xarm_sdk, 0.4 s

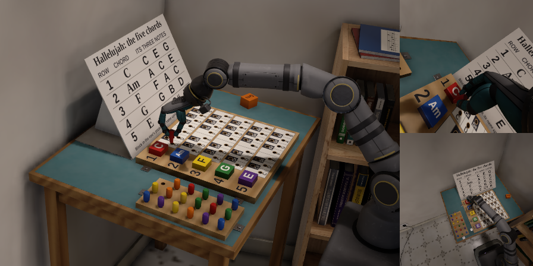R 649 71 85, 0 0 -100, 97 23 0, 9, tips 13 28 104, 19 50 105, 5 50 105. Base. Camera 45 1283 918, 34 -78 -52, -90 -43 7
arm.set_servo_cartesian([649.4, 71.2, 85.2, -179.8, -0.2, 103.4])
arm.set_gripper_position(96)
arm.move_thumb(13.1, 28.4, 103.9)
arm.move_index(19.5, 50.0, 104.9)
arm.move_middle(5.1, 50.2, 105.0)
base.move(0.0, 0.0, 0.0)

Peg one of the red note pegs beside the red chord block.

arm.set_servo_cartesian([662.2, 37.3, 59.2, -179.9, -0.2, 98.2])
arm.set_gripper_position(0)
arm.move_thumb(13.3, 37.2, 101.2)
arm.move_index(19.3, 46.3, 103.7)
arm.move_middle(5.0, 46.4, 103.4)
base.move(-0.1, 0.0, 0.0)
